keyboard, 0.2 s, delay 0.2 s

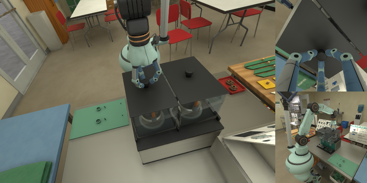R -19 323 375, 0 100 0, 40 0 -91, 27, tips 0 -20 147, 19 11 146, -19 11 147. Base. Camera 1418, -10 70 70, 99 15 0

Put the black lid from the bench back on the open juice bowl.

> d1 r24 w13 z42 thumb 0 -17 0 index 15 7 0 middle -15 8 0
